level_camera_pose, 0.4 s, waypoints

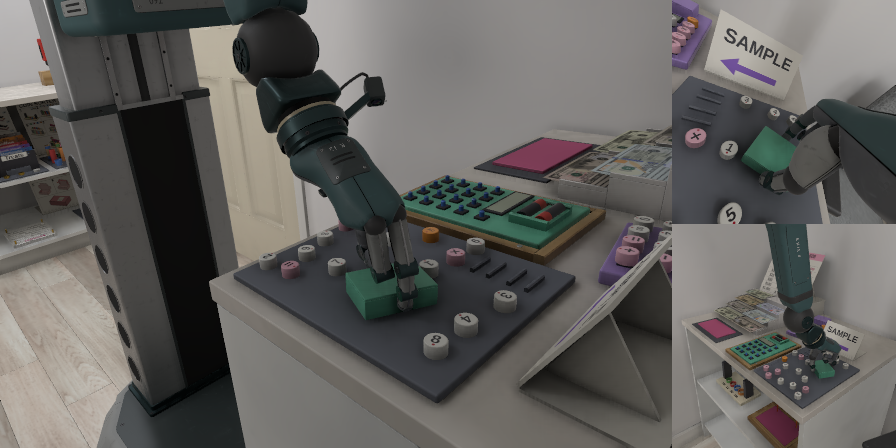R 31 233 395, 17 98 5, 34 -1 -94, 31, tips 16 15 124, 16 78 125, 6 44 65. Camera 1041, -3 40 92, 100 7 0
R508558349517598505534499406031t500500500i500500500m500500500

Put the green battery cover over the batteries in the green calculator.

R508557349498600498560499420016t499507500i501494499m500500501
